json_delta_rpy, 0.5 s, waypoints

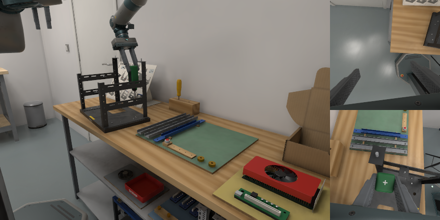R 542 -288 1078, -9 -43 -90, -97 24 -1, 42. L 473 400 1306, 0 0 -100, 0 -100 0, 128. Base. Camera -289 -1052 1219, 79 53 -31, 56 -83 0

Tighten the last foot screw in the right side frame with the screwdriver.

{"right": {"position": {"x": -22.5, "y": -19.0, "z": -29.4}, "rotation": {"roll": -0.2, "pitch": 0.2, "yaw": -5.1}, "grip": 0.25}, "left": {"position": {"x": -0.2, "y": -0.3, "z": 0.2}}}
